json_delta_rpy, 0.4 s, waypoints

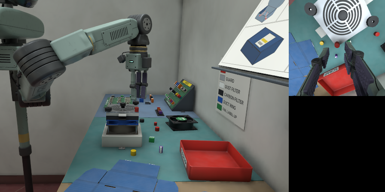R 622 -73 201, 0 0 -100, 57 82 0, 34. Base. Camera 592 -880 366, 7 98 -21, 100 -6 3

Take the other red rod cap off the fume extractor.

{"arm": {"position": {"x": -0.8, "y": 0.8, "z": -44.9}, "rotation": {"roll": -0.1, "pitch": 0.2, "yaw": 0.0}}, "base": {"forward": 0.1, "left": 0.0, "turn_left": 0.0}}
